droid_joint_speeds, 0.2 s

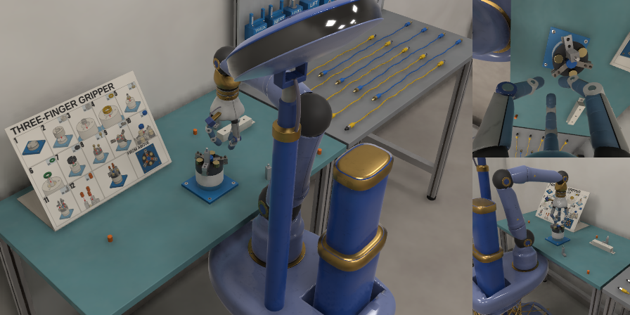R joints 16 -22 4 121 2 81 3, 290 -41 161, 0 1 -100, 96 -27 0, 27, tips 0 -22 146, 19 11 147, -19 11 147. Torso joints 390. Base. Camera -679 967 1170, 54 -58 -61, -73 -68 1

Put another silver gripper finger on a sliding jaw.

[-0.29, -0.09, -0.61, 0.27, -0.26, -0.18, -1.92, 0.81, 0.000, 0.000, 0.000, 0.000, 0.000, 0.000, 0.000, 0.000, 0.000, 0.000, 0.000, 0.000, 0.00]
